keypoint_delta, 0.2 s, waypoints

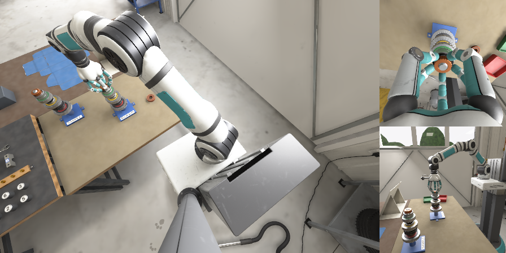R -458 593 479, -1 100 0, 99 1 -12, 39, tips 0 -27 146, 26 -8 146, 16 22 146, -17 22 146, -25 -9 146. Base. Camera 1645, 0 92 38, 100 0 0

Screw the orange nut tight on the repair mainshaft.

R500500500489501471512500527t500493500i507497500m505507499r496508499l491498499
